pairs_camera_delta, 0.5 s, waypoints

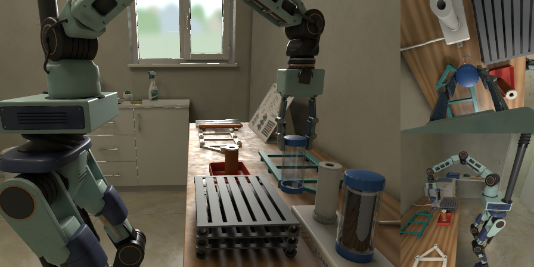R 244 21 711, 0 97 23, -100 2 -6, 57. Base. Camera 354, -1 -97 -23

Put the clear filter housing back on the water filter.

position x=+7 y=-91 z=-69 rotation rx=-0.2 ry=-33.0 rz=-7.9 grip=-16 | base forward=+0 left=+0 turn_left=+0.0
